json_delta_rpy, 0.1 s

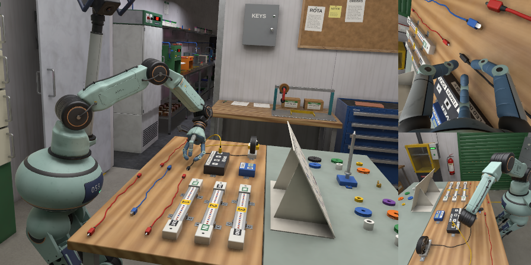R 391 269 47, -2 -74 -67, 2 67 -74, 28, tips 0 -22 146, 19 11 147, -19 11 147. Base. Camera 754 -1245 561, -21 95 -25, 97 23 5

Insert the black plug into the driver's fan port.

{"arm": {"position": {"x": -0.1, "y": -4.3, "z": -3.8}}}
